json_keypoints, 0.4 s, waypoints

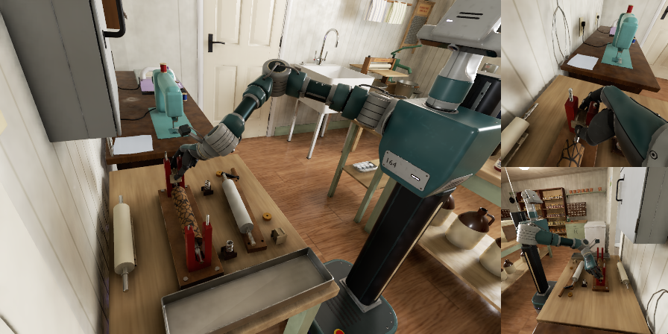R 660 -349 854, 53 0 -85, 0 -100 -1, 29, tips 15 25 124, 23 69 125, 6 70 125, -9 40 59, -21 41 53. Base. Camera 765 343 1339, -40 -74 -55, -90 42 10
{"arm": {"points": [596.7, -349.2, 956.2, 660.4, -324.0, 854.6, 660.4, -373.2, 854.4], "thumb": [15.1, 25.3, 123.8], "index": [23.2, 69.5, 125.5], "middle": [5.7, 69.6, 125.0], "ring": [-9.4, 40.3, 58.7], "little": [-20.9, 40.7, 53.1]}, "base": [0.0, 0.0, 0.000]}

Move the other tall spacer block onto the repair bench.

{"arm": {"points": [596.3, -349.4, 1026.0, 660.3, -331.3, 924.6, 660.4, -365.9, 924.4], "thumb": [17.3, 51.9, 114.8], "index": [21.7, 54.4, 121.5], "middle": [5.4, 55.6, 120.0], "ring": [-9.4, 41.0, 57.3], "little": [-21.2, 41.9, 50.5]}, "base": [0.1, 0.0, 0.000]}
